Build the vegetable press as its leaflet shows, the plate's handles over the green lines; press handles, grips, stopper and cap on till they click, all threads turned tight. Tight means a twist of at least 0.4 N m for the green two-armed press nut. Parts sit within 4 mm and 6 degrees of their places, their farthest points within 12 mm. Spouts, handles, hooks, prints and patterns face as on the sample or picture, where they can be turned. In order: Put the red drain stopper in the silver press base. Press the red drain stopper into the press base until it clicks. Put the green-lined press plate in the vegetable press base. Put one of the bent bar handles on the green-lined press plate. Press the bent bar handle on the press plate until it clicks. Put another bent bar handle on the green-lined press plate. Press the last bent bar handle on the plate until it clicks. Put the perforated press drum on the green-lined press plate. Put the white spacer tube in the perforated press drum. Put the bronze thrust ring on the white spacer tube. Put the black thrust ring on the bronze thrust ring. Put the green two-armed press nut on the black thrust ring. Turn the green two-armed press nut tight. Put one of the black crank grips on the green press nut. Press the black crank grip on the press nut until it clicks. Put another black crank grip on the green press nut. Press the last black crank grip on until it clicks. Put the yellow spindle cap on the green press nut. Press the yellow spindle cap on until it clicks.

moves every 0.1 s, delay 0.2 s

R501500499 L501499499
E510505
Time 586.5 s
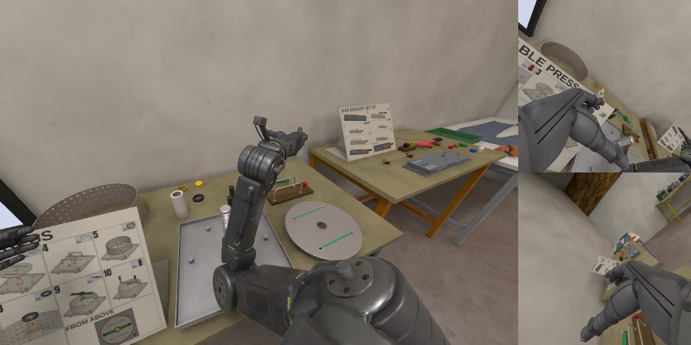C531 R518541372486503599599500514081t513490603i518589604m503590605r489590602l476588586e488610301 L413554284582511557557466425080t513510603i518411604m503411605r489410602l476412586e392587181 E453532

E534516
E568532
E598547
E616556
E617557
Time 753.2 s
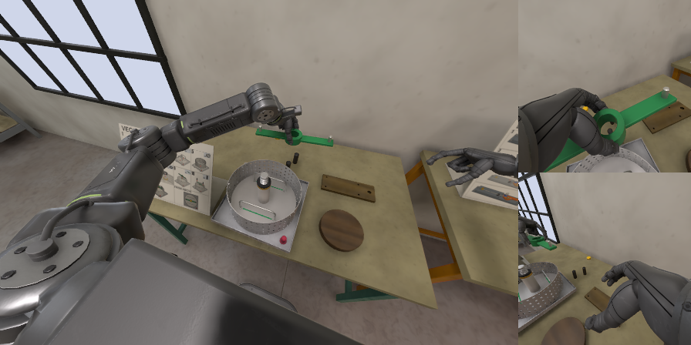C551 R623591323436577498496500600063t513502604i520577606m505577605r492534556l482533550e626561232 L528593363542590489474500404047t508492605i519433606m505432606r491464547l482465542e433573322 E521552

B489498509
hold
L498495500t509462490
hold
hold
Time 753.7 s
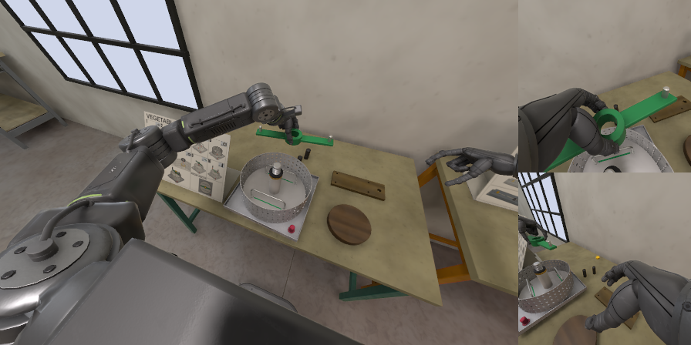C551 R623591324436577498496500600063t513502604i520577606m505577605r492534556l482533550e626561233 L528594364542590488474500404047t507492605i519433606m505432606r491464547l482465542e433573323 E521552

hold
hold
hold
hold
hold
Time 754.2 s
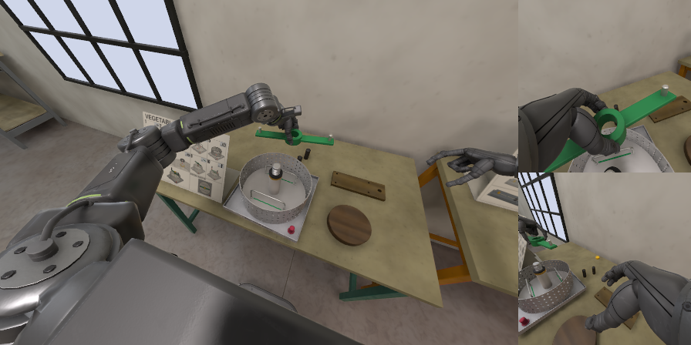C551 R623591323436577498496500600063t513502604i520577606m505577605r492534556l482533550e626561230 L528594363542590489474500403047t509493605i519433606m505432606r491464547l482465542e432573321 E521552

hold
hold
L491501494
L484510490500499500500
L475522486500497500500
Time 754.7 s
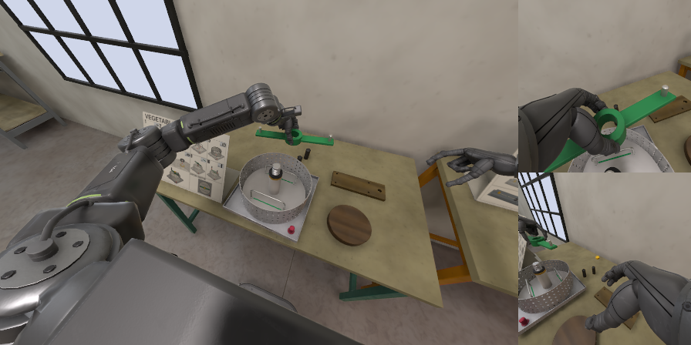C552 R623591323436577498496500600063t513502604i520577606m505577605r492534556l482533550e626561230 L528594363542590488474500404047t509493605i519433606m505432606r491464547l482465542e432573321 E521552

L470530483500496500500
L470533483
L474532485500498500500
L483529489
L490526493t506462490
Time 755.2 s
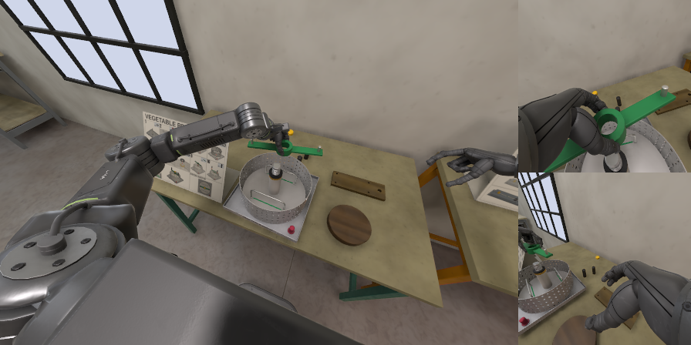C552 R623591323436577498496500600063t513502604i520577606m505577605r492534556l482533550e626561231 L521603359542590490477500403047t509493605i519433606m505432606r491464547l482465542e423577316 E521552

L495516496
L497506498
L498498499500499500500
L498495498
hold
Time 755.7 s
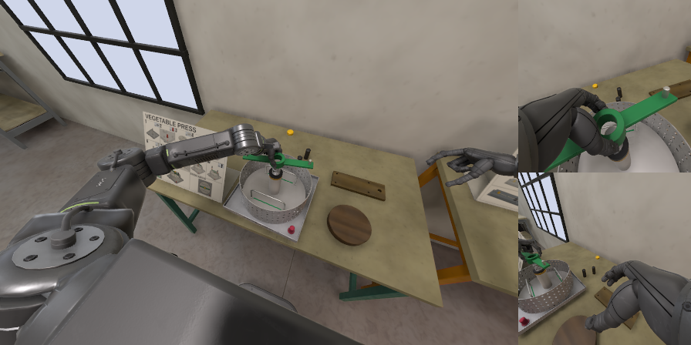C551 R623591323436577498496500600063t513502604i520577606m505577605r492534556l482533550e626561231 L516616356542590490478500402047t507492605i519433606m505432606r491464547l482465542e419582312 E521552

hold
hold
L499496498499498501500
L499498498499495501500
L499500498498493502500
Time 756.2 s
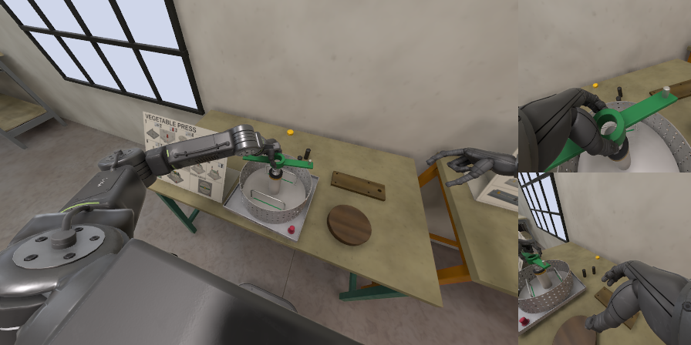C551 R623591323436577498496500600063t513502604i520577606m505577605r492534556l482533550e626561231 L516616356542590490479500402047t507492604i519433606m505432606r491464547l482465542e420582312 E521552

L500500498498493502500
L500501498
L499501498
L498501498500499500500e502500501
L498500498e502500501
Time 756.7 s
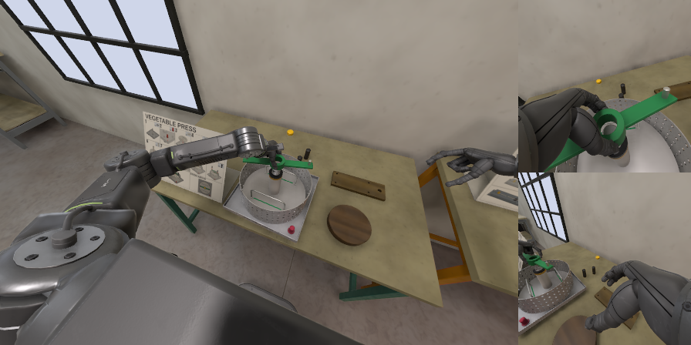C551 R623591323436577498496500600063t513502604i520577606m505577605r492534556l482533550e626561231 L516618356541591491486497401047t507492605i519433606m505432606r491464547l482465542e422583313 E521552

L498500498e502500501
L499500498500501500500e501499501
L499500499500507500500e499497501
L499500499500513500500
L499500499500519500500
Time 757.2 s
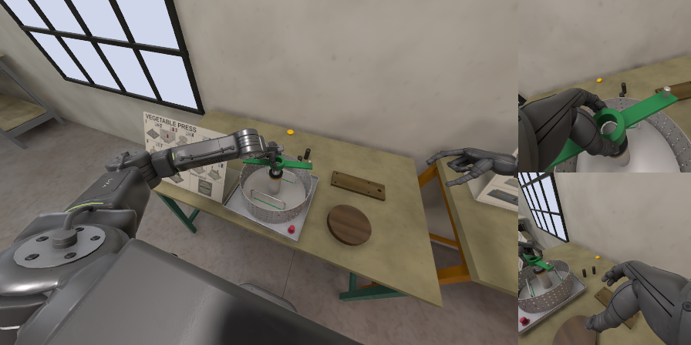C551 R623591323436577498496500600063t513502604i520577606m505577605r492534556l482533550e626561231 L516619357541591492487497401047t507493605i520433606m505432605r491464547l482465542e422584313 E521552

L500500499499521500500
L500500499499522500500
L500500499500522500500t504461490i499519496e501490505
L500500499500522500500
L500499499500520500500
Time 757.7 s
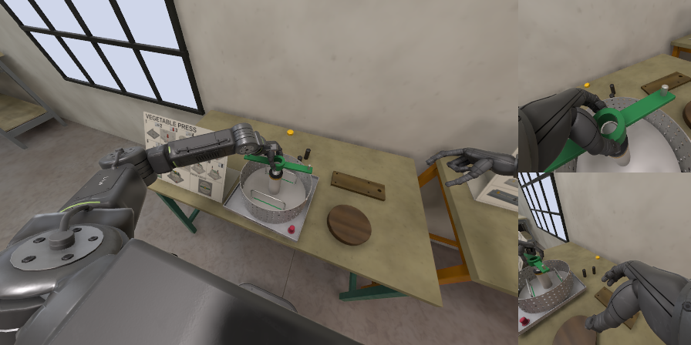C551 R623591323436577498496500600063t513502604i520577606m505577605r492534556l482533550e626561232 L516620357538591482464497407047t509493605i520433606m505432605r491464547l482465542e420581314 E521552

L500499499500515500500
hold
hold
hold
hold
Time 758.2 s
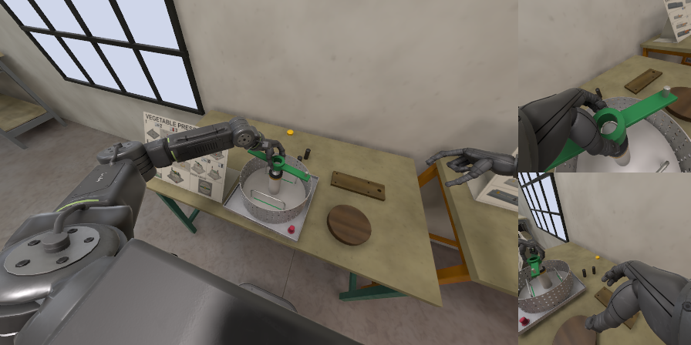C551 R623591323436577498496500600063t513502604i520577606m505577605r492534556l482533550e626561232 L516620357533591473442497418047t508493605i521433606m505432605r491464547l482465542e421578315 E521552

hold
L499495499
hold
hold
hold
L498495499500500500500
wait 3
L498494499
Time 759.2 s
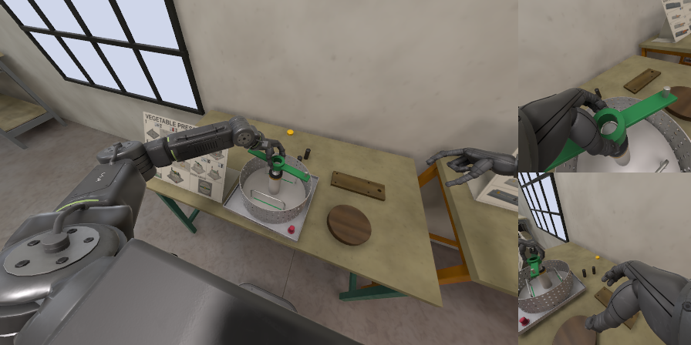C551 R623591323436577498496500600063t513502604i520577606m505577605r492534556l482533550e626561231 L516620356532591473441496419047t508493605i521433606m505432605r491464547l482465542e420578315 E521552

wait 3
L499499498t504469493i498515497m500515496
Lt501488499i499506499m500506499
Lt500501500i500499500m500499500
Lt500501500i500499500m500499500
Lt500502500i500499500m500499500
Lt501502500i500498500m500499500
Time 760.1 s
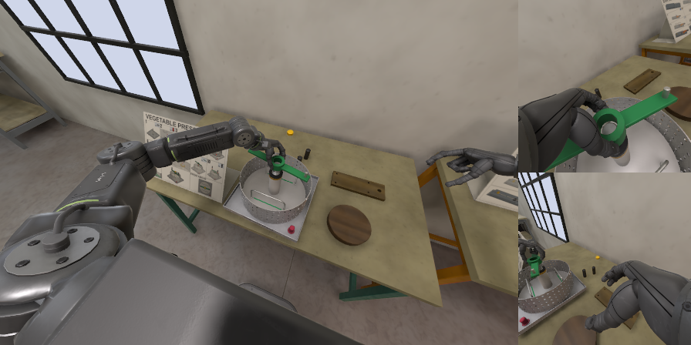C551 R623591323436577498496500600063t513502604i520577606m505577605r492534556l482533550e626561231 L516620357532591473441497419051t507494604i521432606m505430605r491464547l482465542e421578315 E521552

Lt501504500i500495500m500496500r500500501l500500501
Lt503507500i500491500m500489500r500501503l500501503
Lt504504500m500491500r500503504l501503503
Li499496500m500496500r500501505l500501503
Lt502499500m500502500
Lr500500502l500500502
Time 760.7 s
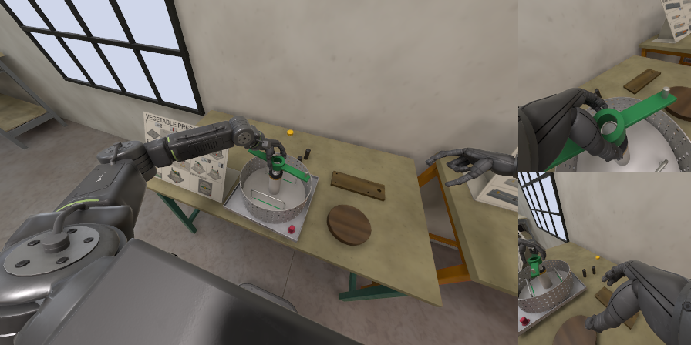C551 R623591323436577498496500600063t513502604i520577606m505577605r492534556l482533550e626561232 L516619357532591473441497419066t510501604i521423606m505421606r492465549l482466545e421578315 E521552

Lt501499500r500500502
Lt501499500
Lr500500502l500500501
Ll500500501
Ll500500501
Lr500500501l501500501
Ll501500501
hold
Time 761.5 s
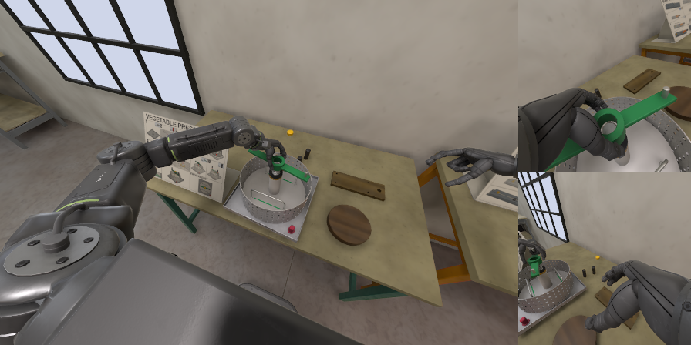C551 R623591323436577498496500600063t513502604i520577606m505577605r492534556l482533550e626561232 L516619357532591473441496419064t513499604i520422606m505422606r492466555l482467549e421578315 E521552

Ll500500501
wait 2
L499493499
L500488500501500500500t500497500m500502499
L504483503505498502500t500495500i500503499m500504499
L509483508510496504500t500495500m500505500
L514484512514494506500t500498500i500503499m500505500
L517487515516493506500t500501500i500506500m500505500
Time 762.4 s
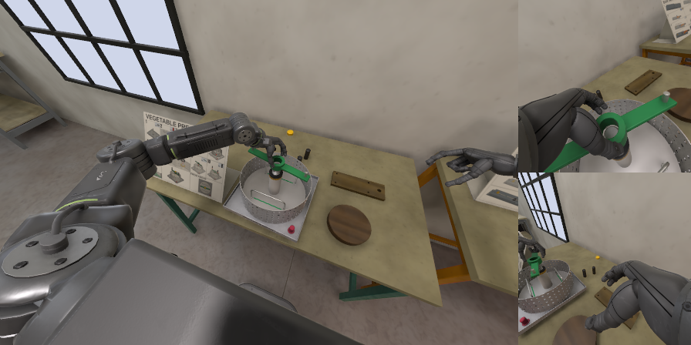C551 R623591323436577498496500600063t513502604i520577606m505577605r492534556l482533550e626561232 L517616357531592476442498419059t513497604i520424605m505425605r492466556l482467550e421577316 E521552

L518491516516494506500i500506500m500505500
L518496516515494506500i500506500m500505500
L517502516515495506500i500506500m500505500
L515508515514495505500i500505500m500505500
L512513512510496503500i500505500m500505500
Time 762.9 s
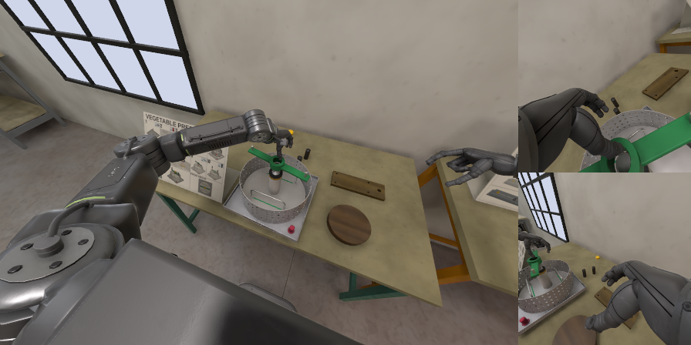C551 R623591323436577498496500600063t513502604i520577606m505577605r492534556l482533550e626561232 L524612365523597498449510415051t513496604i520432605m505433605r492466556l482467550e429577319 E521552

L508518508i500505500m500505500
L504526504503499501500t501497500m500505500
L502532503i500504500m500505500
L506534497i500504500m500505500
L512526490t500503500i500504500m500505500e506515495
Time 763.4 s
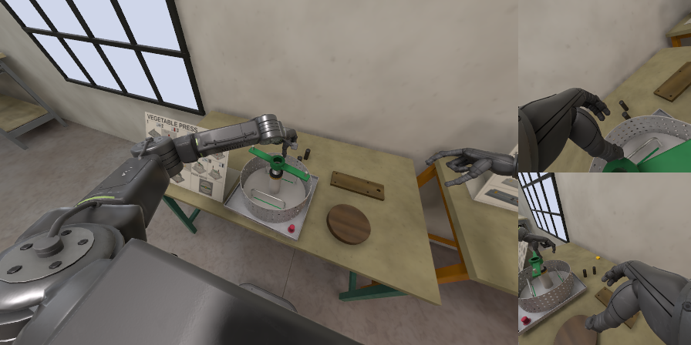C551 R624591324436577498496499600063t513502604i520577606m505577605r492534556l482533550e627561235 L529614371519598509451517414047t511500604i520439605m505441605r492466556l482467550e437579324 E521552

L513509475i500504500m500505500e504509497
L511499462i500504500m500505500
L507498456i500504500m500505500
L502499456i500504500m500505500
L493501456i500504500m500505500
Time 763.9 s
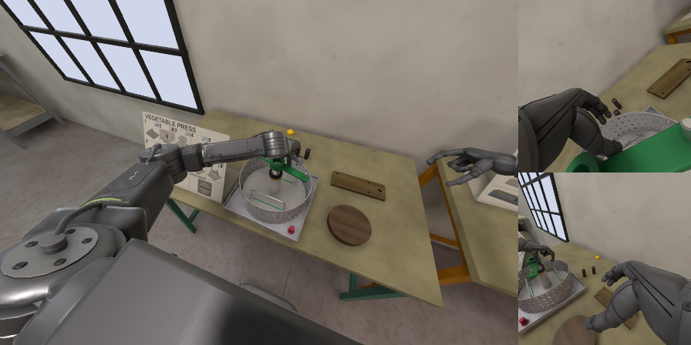C552 R623591323436577497496500600063t513502604i520577606m505577605r492534556l482533550e626561231 L532622363519598510452518414036t512494604i520445605m505448605r492466556l482467550e438583318 E521552

L482501457i500504500m500505500
L466501458i500504500m500505500e466502489
L451501462i500504500m500505500
L439502476499500500500i500504500
L434501492i500505500
